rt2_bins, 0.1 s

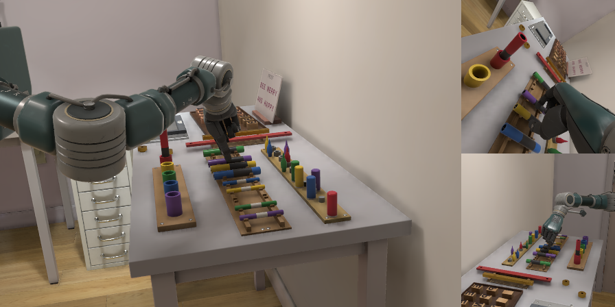R 543 42 858, 25 3 -97, -13 99 0, 14, tips 15 27 124, 15 67 125, 7 43 74, -10 40 66, -22 39 59. Base. Camera 526 -985 1177, 3 95 -30, 100 -5 -7

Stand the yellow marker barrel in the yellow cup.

0 128 128 122 128 128 128 218 128 128 128 128 128 128 128 128 128 128 128 128 128 128 128 128 128 128
